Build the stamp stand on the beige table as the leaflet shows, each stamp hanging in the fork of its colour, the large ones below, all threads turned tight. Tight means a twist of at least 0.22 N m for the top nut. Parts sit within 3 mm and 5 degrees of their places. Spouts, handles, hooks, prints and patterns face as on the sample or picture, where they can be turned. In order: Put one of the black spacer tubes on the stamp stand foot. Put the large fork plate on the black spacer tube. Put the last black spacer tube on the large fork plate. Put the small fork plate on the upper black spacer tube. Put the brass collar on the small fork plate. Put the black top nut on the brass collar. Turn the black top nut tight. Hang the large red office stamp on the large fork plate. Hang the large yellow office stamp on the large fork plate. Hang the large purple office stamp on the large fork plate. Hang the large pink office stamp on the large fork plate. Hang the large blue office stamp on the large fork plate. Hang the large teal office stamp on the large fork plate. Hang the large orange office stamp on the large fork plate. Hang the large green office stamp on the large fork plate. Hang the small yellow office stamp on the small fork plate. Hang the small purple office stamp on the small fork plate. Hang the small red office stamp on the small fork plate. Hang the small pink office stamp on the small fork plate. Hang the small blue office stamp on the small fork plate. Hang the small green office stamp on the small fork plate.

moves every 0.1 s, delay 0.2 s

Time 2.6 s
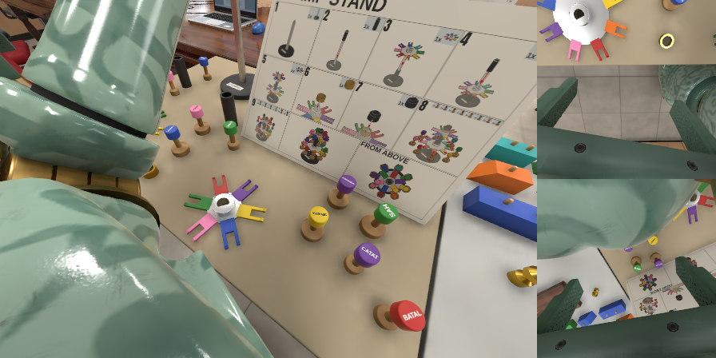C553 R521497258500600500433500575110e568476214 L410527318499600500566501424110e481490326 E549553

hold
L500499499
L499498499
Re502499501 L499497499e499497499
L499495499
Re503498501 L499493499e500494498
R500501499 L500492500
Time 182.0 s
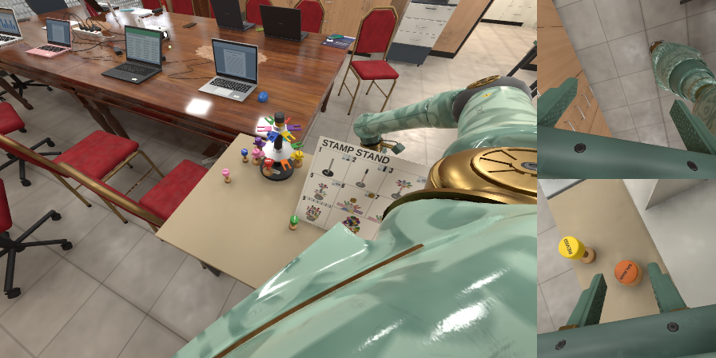C553 R604644356542585467438500421050e597548324 L380530178499600500581501559110e403499242 E463553

hold
hold
R500499500500500500466
hold
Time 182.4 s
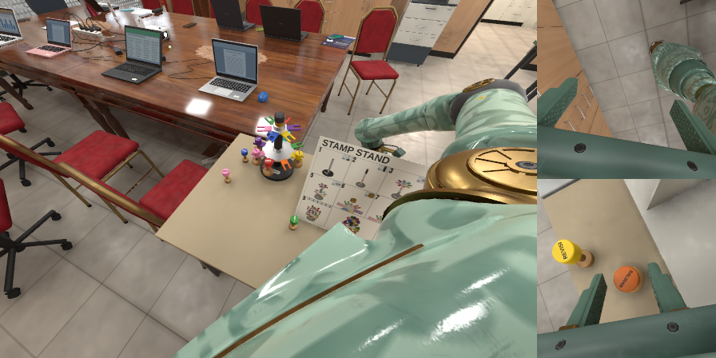C553 R605647355542585467439500421050e597548324 L380530178499600500581501559110e403499242 E463553

R500500500
hold
hold
hold
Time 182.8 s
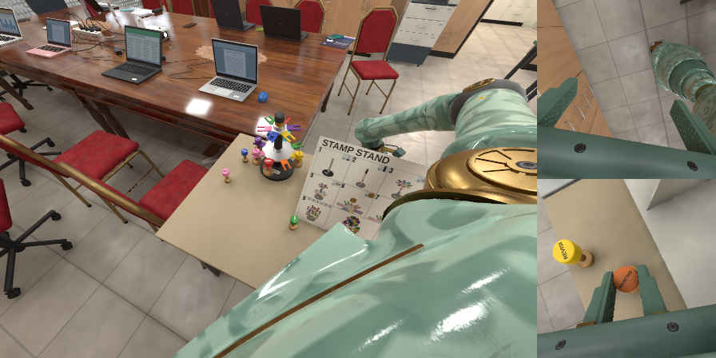C553 R605647355542585467439500421026e597548324 L380530178499600500581501559110e403499242 E463553

R500496500
R500489500
R499477502500499500500
R497467506
R494462518500496500500
R490461530500493500500
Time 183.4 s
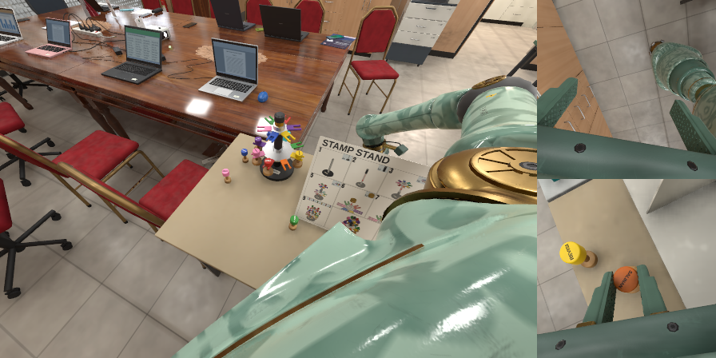C553 R605642356542585468439500421026e599546322 L380530178499600500581501559110e403499242 E463553

R485463538499490499500
R478465539499488499500
R468465529500485500500
R460464516501483500500
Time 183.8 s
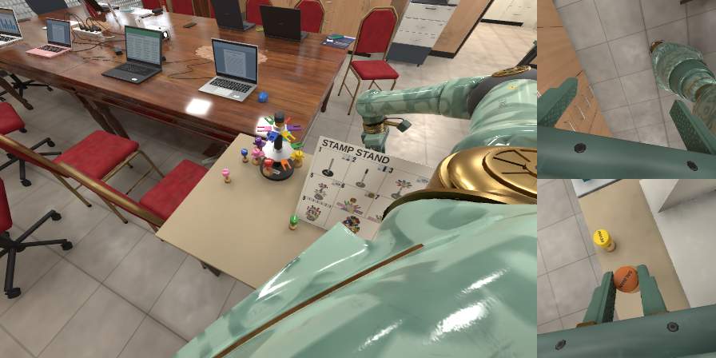C553 R601626367544585472447500415026e599543323 L380530178499600500581501559110e403499242 E463553

R454464506500481499500e494489505
R450465502500481500500e491489508
R449465501499481500500
R450465501499481500500
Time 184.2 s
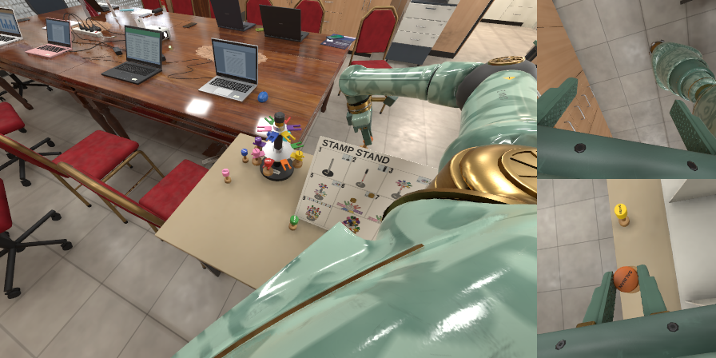C553 R585611375550585484469500405026e595540326 L380530178499600500581501559110e403499242 E463553

R449465501500481500500
R449465500500481500500
R449465500499481500500
R449466501499481500500
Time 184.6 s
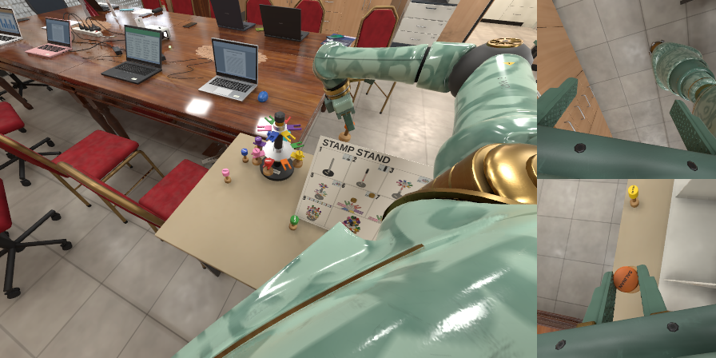C553 R563595376553585499497500400026e590536330 L380529178499600500581501559110e403499242 E463553

R450469499500480500500
R453475495500480500500
R462492485500480500500
R470510475500479500500
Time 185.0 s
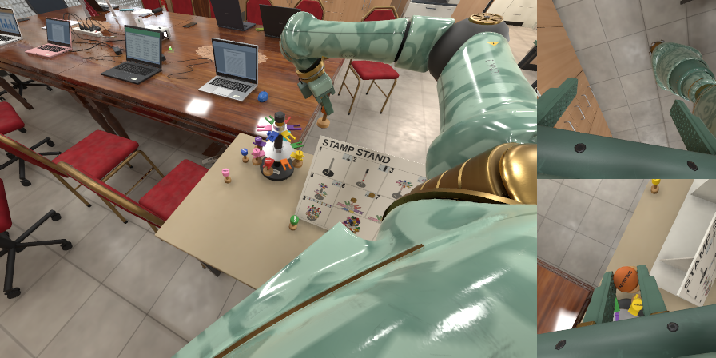C553 R542581376551585513526500403026e579529336 L380529178499600500581501559110e403499242 E463553

R478526465500478500500
R482536459500478500500
R484539458500478501500
R484540457499478501500
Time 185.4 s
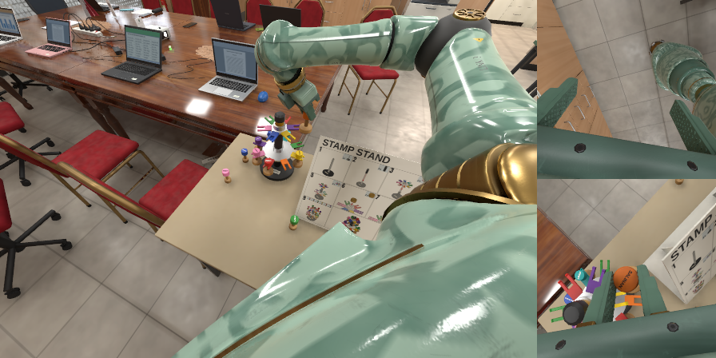C553 R528584366545584529554500416026e575530337 L380529178499600500581501559110e403499242 E463553

R484540458499478500500
R484540463499478500500
R489540479499478500500
R494541498500479500500
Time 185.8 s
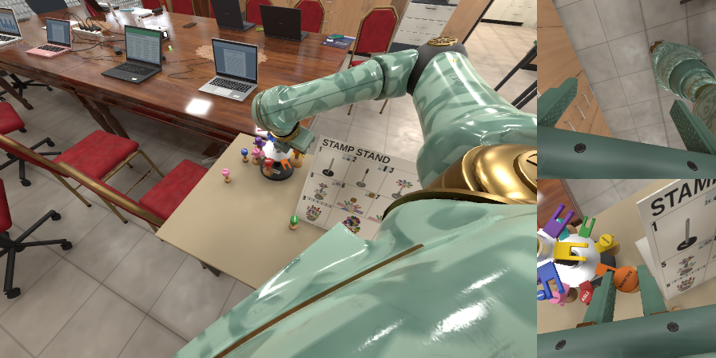C553 R521601348533584542578500438026e573539338 L380529178499600500581501559110e403499242 E463553

R500541520500480501500
R504538533500481501500
R505528531501485500500
R503517521501490500500
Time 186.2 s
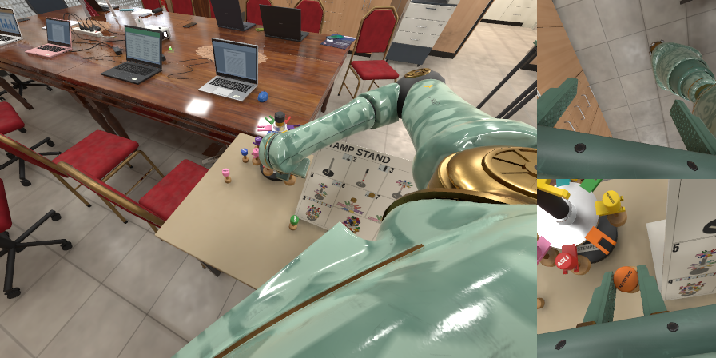C553 R517618346519585549593499464026e575551336 L380529178500600500581501559110e403499242 E463553

R501507511
R501502504
R502500501500500500500
hold
